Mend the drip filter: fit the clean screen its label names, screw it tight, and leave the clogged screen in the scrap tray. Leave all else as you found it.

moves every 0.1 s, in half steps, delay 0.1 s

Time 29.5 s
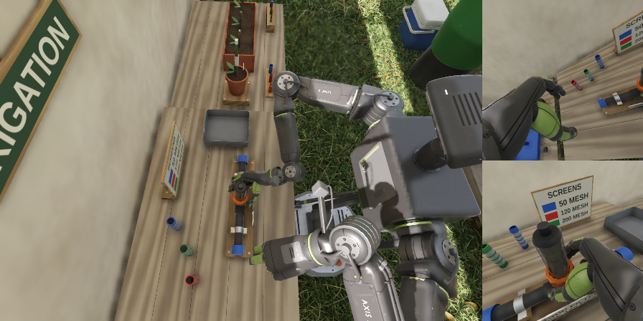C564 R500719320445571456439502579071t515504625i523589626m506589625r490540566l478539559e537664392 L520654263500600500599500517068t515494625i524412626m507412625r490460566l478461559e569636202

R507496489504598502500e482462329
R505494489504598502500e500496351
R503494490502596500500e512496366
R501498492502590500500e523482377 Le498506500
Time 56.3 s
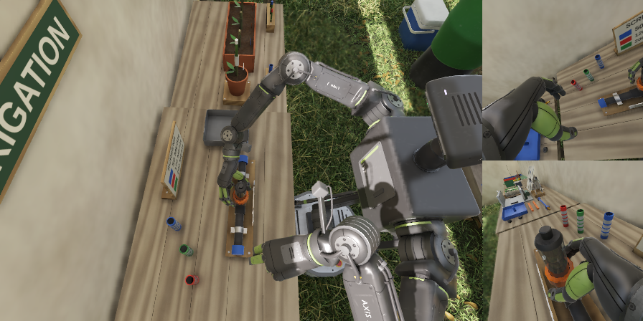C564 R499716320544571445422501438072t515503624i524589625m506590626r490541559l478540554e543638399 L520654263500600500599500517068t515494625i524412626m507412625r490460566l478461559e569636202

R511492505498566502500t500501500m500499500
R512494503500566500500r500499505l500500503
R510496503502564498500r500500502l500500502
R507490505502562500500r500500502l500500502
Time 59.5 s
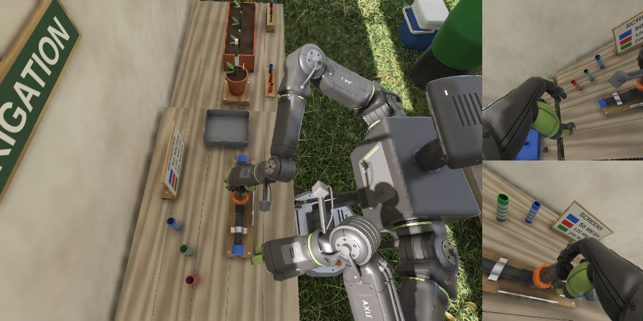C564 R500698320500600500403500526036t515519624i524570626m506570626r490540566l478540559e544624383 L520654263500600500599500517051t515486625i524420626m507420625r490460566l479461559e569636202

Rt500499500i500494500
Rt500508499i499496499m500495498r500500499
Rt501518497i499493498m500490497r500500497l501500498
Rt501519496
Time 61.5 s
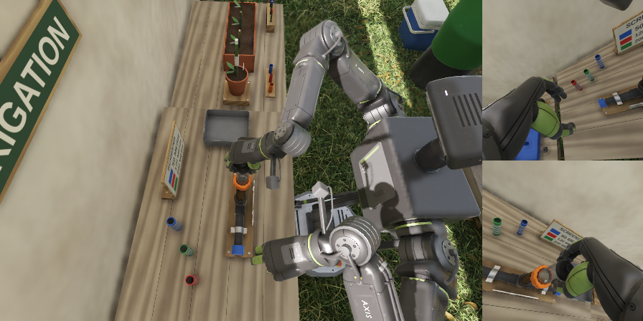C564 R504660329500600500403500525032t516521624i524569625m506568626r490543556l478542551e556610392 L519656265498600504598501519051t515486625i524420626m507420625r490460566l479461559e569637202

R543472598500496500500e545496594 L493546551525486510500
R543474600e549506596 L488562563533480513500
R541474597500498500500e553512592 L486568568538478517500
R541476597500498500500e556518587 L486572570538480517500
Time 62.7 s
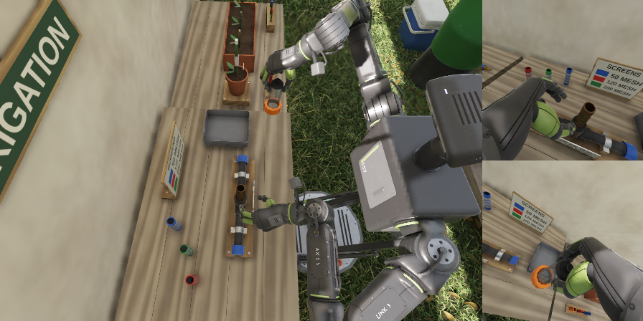C564 R530645390499600500402499519032t516521624i524569625m506568626r490543556l478542551e594629443 L508695307460571558583500556051t515486625i524420626m507420625r490460566l479461559e549666219

R532480569500498498500 L475520538
R522484548 L473518539e477510536
R512490523 L475514534e479504538
L480510526e485504530
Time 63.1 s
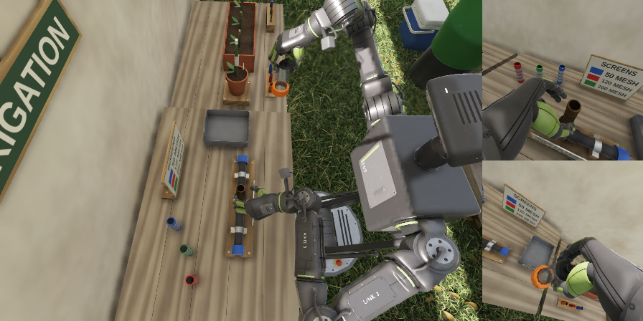C564 R535643402500600499402500518032t516521624i524569625m506568626r490543556l478542551e600635447 L502699316460571558582500557051t515486625i524420626m507420625r490460566l479461559e544669227

Rt500525493 L489506513
hold
hold
hold
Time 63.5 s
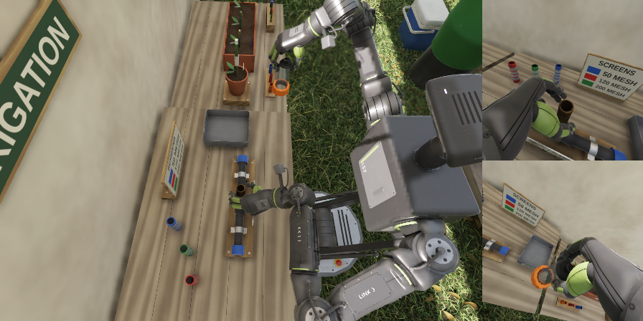C564 R535643401500600499402500518032t515521624i524569625m506568626r490543556l478542551e600635447 L500700318460571558582500557051t515486625i524420626m507420625r490460566l479461559e543669229

hold
L502498500
R502496496
R501496494
hold
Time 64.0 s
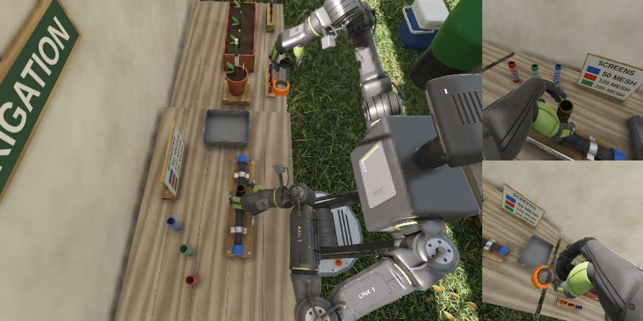C564 R535642401500600499402500518032t514521624i524568625m506568626r490543556l478542551e600635447 L500700318460571558582500557051t515486625i524420626m507420625r490460566l479461559e543669230

hold
hold
Lt500495500i500505500m500505500
hold
Rt502525493 Lt500495500i500506500m500505500
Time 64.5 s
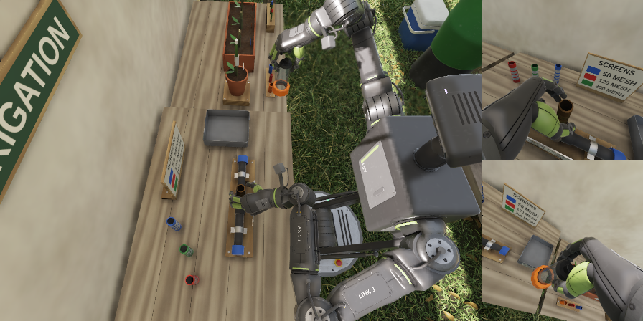C564 R535642401500600499402500518032t514521624i524568625m506568626r490543556l478542551e600635447 L500700318460571558582500557046t515484625i524423626m507422625r490460566l479461559e543669230

Lt500495499i500506499m500505500
Lt500495499i500506499m500505500
Lt500496500i500505500m500505500
Lt500497500m500505500
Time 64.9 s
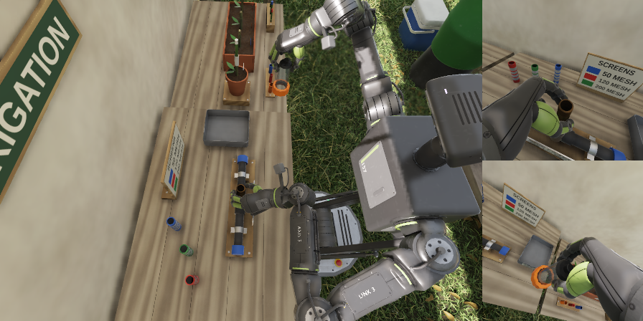C564 R535642401500600499402500518032t515521624i524569625m506568626r490543556l478542551e600635447 L500700318460571558582500557033t515478624i524430625m506429625r490460566l479461559e543669230

Lt500497500i500504500m500505500
Lt499496500i500505500m500505500
Li500505500m500505500
Lt500501500i500505500m500499500
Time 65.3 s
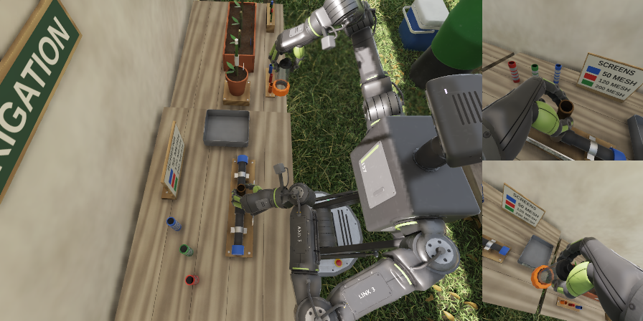C564 R535642401500600499402500518032t515521624i524569625m506568626r490543556l478542551e600635447 L500700318460571558582500557026t515475624i524435625m507434626r490460566l479461559e543669230

Lt500496499i500501499m500502499
Lt501489498i499502499m500504498r500500498l500500499
Lt501487497i499503499m500505498r500500497l500500497
L502490498t501490498r500500497
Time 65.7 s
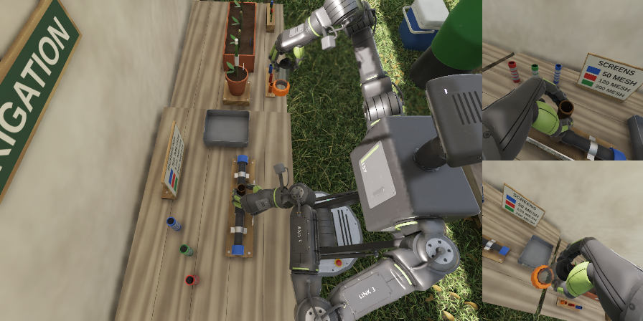C564 R535642401500600499402500518032t515521624i524569625m506568626r490543556l478542551e600635447 L500700318460571558582500557024t515474624i524436625m507434625r490460565l479461558e543669230

L502470498i500505499m499506499r500500497l501500497
L502452502502502500500m499506498r500500497
L501446516502508500500t500491498r500500497l500499498e495468507
L497456538500516500500r500500497l500500498e490470517
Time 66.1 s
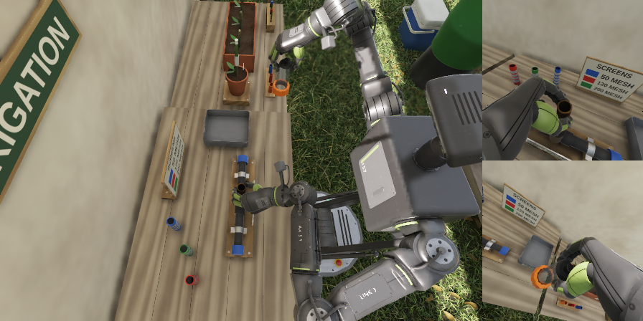C564 R535642401500600499402500518032t515521624i524569625m506568626r490543556l478542551e600634447 L500693319461571559583500556023t516474624i524437625m506434625r490460561l479460555e542665230

Rt503525493 L492476569500528500500e483484538
R502500498 L490498593500536500500t500489498m500506498r500499497l500499498e480502548
L489504601500540500500t500487497i499505499m500507498l500499498e482508548
L489500601502542502500t501486496i499506498m500508497e484504550
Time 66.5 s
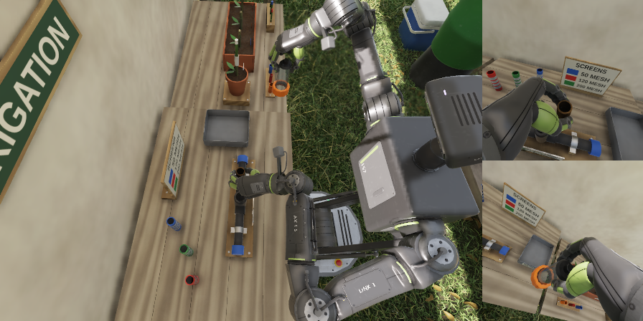C564 R535643401500600499402500518032t516521624i524569625m506568626r490543556l478542551e600634447 L499690336474571566593500537023t515474624i524437625m506434625r490460558l479459552e538664240

L489504601502542502500r499499499l500499499e485504556
L491506603500542500500e486504562
L491502603500542502500r500498499e486494572
L489504603502542502500
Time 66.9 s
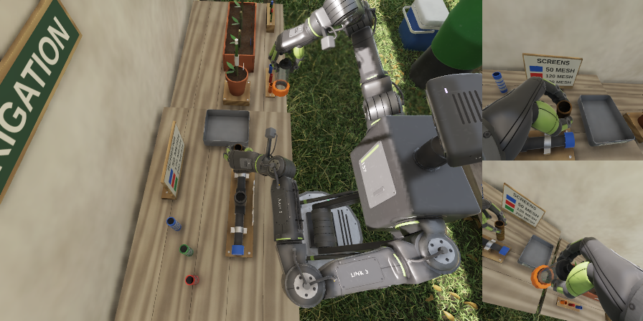C564 R535643401500600499402500518032t516521624i524569625m506568626r490543556l478542551e600634447 L497691359496571570600499506022t515473624i524437625m506435625r490459556l478458551e535663253

L489506603502542500500
L489512603500536500500
L489520601498526502500e506502608
L493530599496514502500e516506611
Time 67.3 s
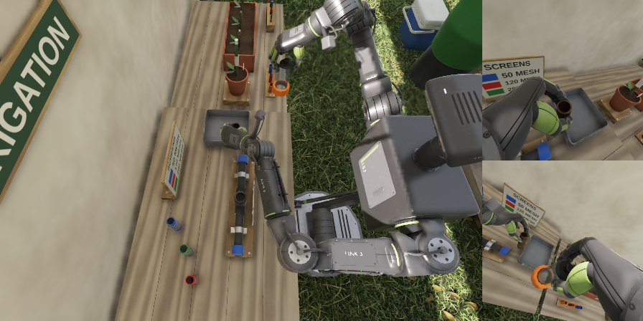C564 R535642401500600500402500518032t516521624i524569625m506568626r490543556l478542551e600634447 L495694382517571568597499477022t515473624i524437625m506435625r490457556l478458551e535663273

L495536595496504502500
L498540583494500503500
L500530560
L499518536498498502500
